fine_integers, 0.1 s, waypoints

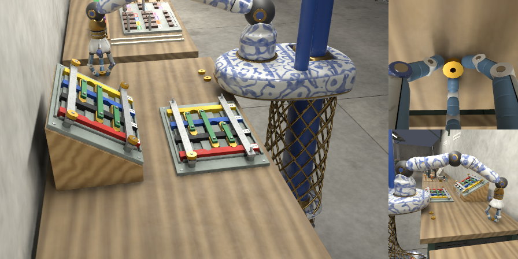R 652 -206 16, 0 2 -100, 86 -50 -1, 31, tips 0 -24 146, 20 11 147, -21 12 147. Base. Camera 597 1616 784, -15 -85 -51, -98 18 0
65174,-20626,1583,-27135,-15573,-146,3088,0,-2401,14622,1951,1122,14681,-2065,1184,14656,0,0,0

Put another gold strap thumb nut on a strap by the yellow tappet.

65188,-20636,1615,-27136,-15573,-147,2222,0,-2000,14622,1454,823,14683,-1663,979,14656,-40,-15,0
